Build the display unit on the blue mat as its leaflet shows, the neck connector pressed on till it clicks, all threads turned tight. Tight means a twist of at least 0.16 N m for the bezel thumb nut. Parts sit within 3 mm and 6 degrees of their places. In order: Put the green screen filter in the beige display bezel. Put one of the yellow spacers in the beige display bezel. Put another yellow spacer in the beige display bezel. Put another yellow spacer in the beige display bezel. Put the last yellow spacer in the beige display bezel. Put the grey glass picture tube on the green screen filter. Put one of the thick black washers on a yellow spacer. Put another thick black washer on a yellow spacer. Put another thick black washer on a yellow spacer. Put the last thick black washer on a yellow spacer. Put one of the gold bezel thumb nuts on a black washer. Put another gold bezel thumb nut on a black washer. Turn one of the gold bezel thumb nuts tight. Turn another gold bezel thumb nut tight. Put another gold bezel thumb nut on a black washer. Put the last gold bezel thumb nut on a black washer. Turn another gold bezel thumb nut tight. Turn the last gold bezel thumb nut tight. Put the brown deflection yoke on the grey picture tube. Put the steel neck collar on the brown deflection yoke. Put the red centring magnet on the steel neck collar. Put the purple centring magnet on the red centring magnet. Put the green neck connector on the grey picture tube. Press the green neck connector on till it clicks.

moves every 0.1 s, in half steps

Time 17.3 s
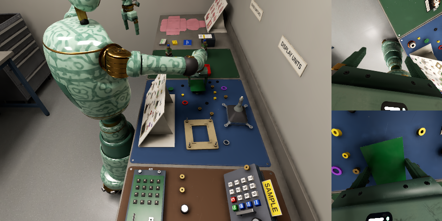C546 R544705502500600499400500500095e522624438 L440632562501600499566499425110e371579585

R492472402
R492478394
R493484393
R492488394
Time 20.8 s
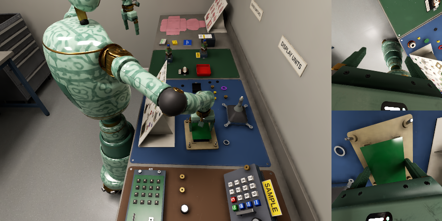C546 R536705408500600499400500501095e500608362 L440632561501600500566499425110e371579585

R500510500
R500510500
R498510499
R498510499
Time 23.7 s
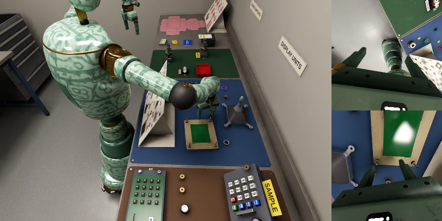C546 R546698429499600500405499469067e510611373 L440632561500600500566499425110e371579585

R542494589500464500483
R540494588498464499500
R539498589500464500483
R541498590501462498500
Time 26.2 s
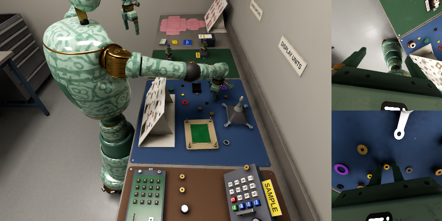C546 R570714477499600499449499414028e522628434 L440632562500600499566499425110e371579585

hold
hold
R501500498500500500483
hold
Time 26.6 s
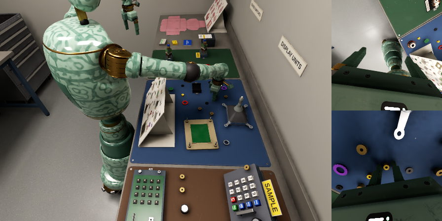C546 R570714477499600499449499414020e521628434 L440632562501600499566499425110e371579585

R500498500
hold
hold
R500500500500500500496
hold
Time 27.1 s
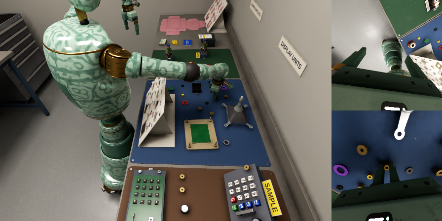C546 R570714477499600499449499414015e521628434 L440632562501600499566499425110e371579585

hold
hold
R497480493
R494464482
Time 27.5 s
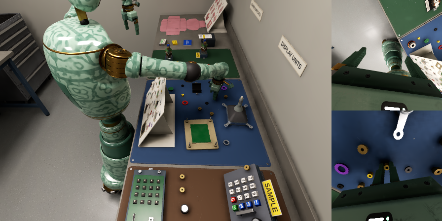C546 R570711477500600499449499414015e522627432 L440632562500600499566499425110e371579585

R493460454
R488464427500500500500
R484470411
R482476402
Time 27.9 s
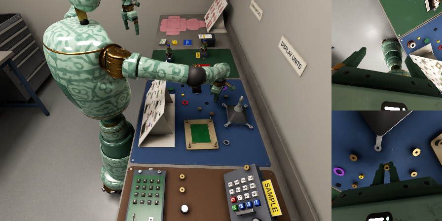C546 R567705463500600500449500414015e524620414 L440632562501600499566499425110e371579585

R481482400
R481484400
R481484400
R481484400
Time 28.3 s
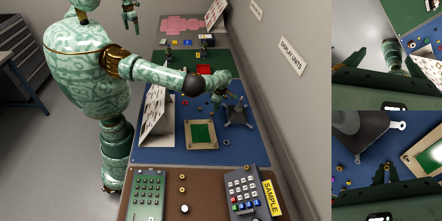C546 R563701442500600500449500414015e520615393 L440632562501600499566499425110e371579585

R481486400499498502500
R481486400
R483486401
R483486401
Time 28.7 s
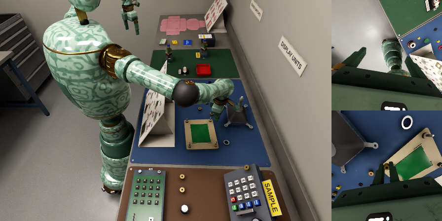C546 R559698420500600499450499414015e512611376 L440632562501600499566499425110e371579585

R481486400
R482488402
R484494406
R484500411
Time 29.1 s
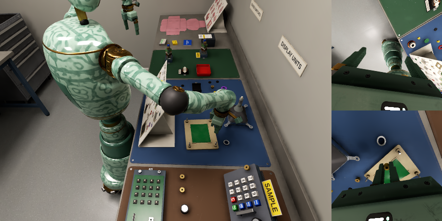C546 R554696396499600500450499414015e502608364 L440632561501600499566499425110e371579585

R487510429498500499500
R491518450
R495522474
R498518492
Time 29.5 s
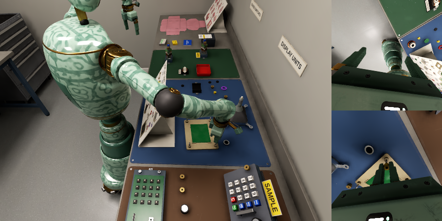C546 R553700387500600499450499414015e498606360 L440632561501600499566499425110e371579585

R500510500
hold
hold
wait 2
R500502500
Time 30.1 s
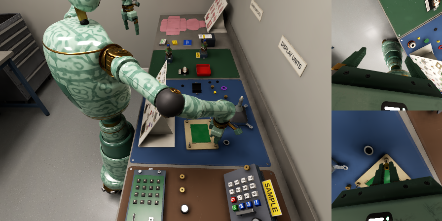C546 R553700387500600499450499414015e498607361 L440632561501600500566499425110e371579585

R499504502502502501500
R499506502
R499508502
R500510500
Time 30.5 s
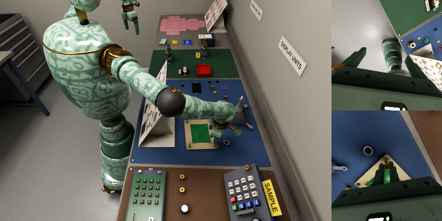C546 R553702387499600500449499414015e499607361 L440632561501600500566499425110e371579585

R500510500
R500510500
R500510500
R498510499
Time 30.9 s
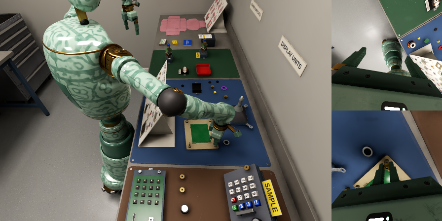C546 R553705387499600500449499414015e500608362 L440632561501600500566499425110e371579585

R498510499
R500510500
R499510502
R500510500
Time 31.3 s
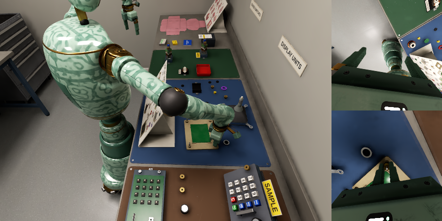C546 R553707387499600499449499414015e501608363 L440632561501600500566499425110e371579585

R498510499
R498506499
R500502500
hold
hold
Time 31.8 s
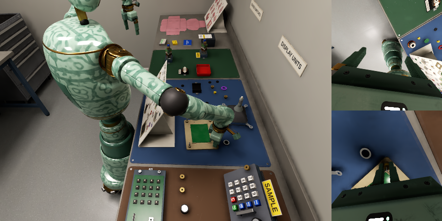C546 R553708387499600500449499414015e502609364 L440632562501600500566499425110e371579585

R500500500500500500511
hold
hold
hold
R497498501
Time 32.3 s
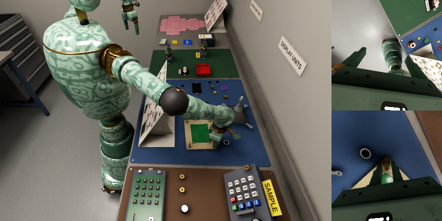C546 R553709387499600499449499414026e502609364 L440632561500600500566499425110e371579585

R497484501
R500466500
R500448512
R496436533
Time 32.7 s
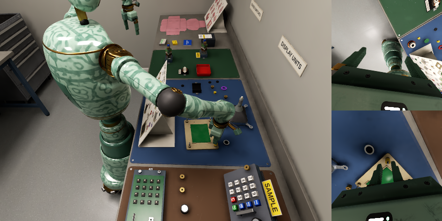C546 R552700389500600500449499414026e499607361 L440632561500600500566499425110e371579585

R496446561
R495470586
R495492597
R494504599
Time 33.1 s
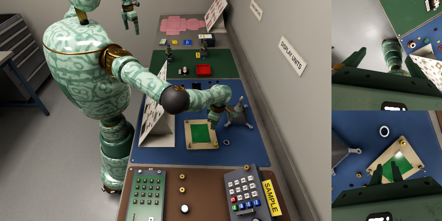C546 R552695408499600499449499414026e502608364 L440632562500600500566499425110e371579585

R492510598
R489512599e543512549
R486514597
R483514597501500498503
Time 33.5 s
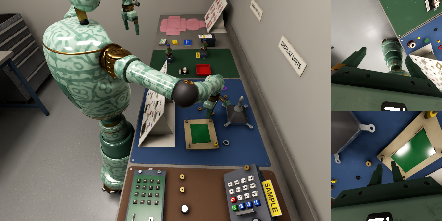C546 R550697427499600499449499414026e512611375 L440632561500600500566499425110e371579585

R477516596
R471514595
R466514591
R459514590
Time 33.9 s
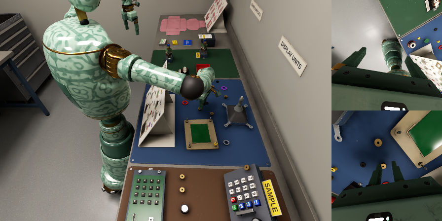C546 R544701448500600499449499414029e519615389 L440632561500600500566499425110e371579585

R454514587
R450514587
R446512584
R446512582
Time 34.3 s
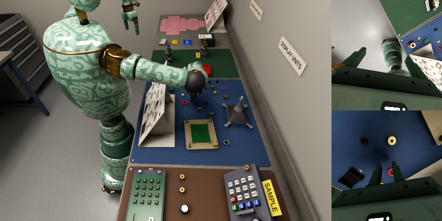C546 R534704467500600499449499414029e523619403 L440632562500600500566499425110e371579585

R446512577e509514571
R447514576
R455510566
R462508552
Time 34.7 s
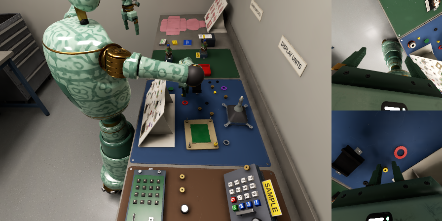C546 R522707485500600499449499414029e524623418 L440632562500600500566499425110e371579585

R474506536
R485504521
R491500511
hold
